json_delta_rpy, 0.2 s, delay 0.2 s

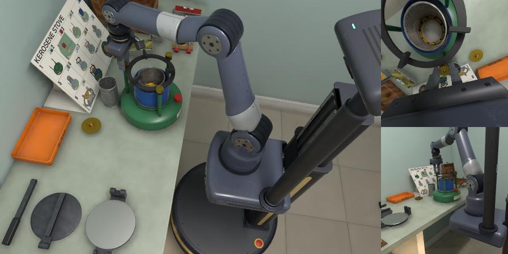R 533 -188 233, 0 0 -100, 19 98 0, 26. Base. Camera 266 554 1035, 0 -54 -84, -99 -13 9

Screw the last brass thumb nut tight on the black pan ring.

{"arm": {"rotation": {"roll": 0.1, "pitch": 0.1, "yaw": -25.6}, "grip": 0.20}}
